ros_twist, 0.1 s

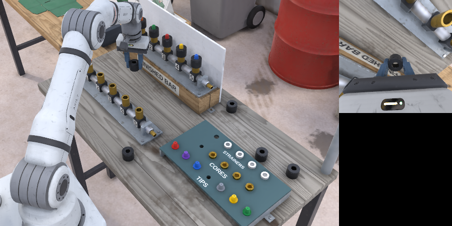R 583 437 80, 0 0 -100, -70 72 0, 37. Base. Camera -29 -668 1048, 41 59 -70, 82 -58 -1

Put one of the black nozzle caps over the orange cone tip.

twist: {linear: {x: -0.060, y: 0.044, z: 0.068}, angular: {x: 0.01, y: 0.00, z: 1.86}}
gripper: {position: 0.027}
cmd_vel: {linear: {x: 0.000, y: 0.000}, angular: {z: 0.00}}
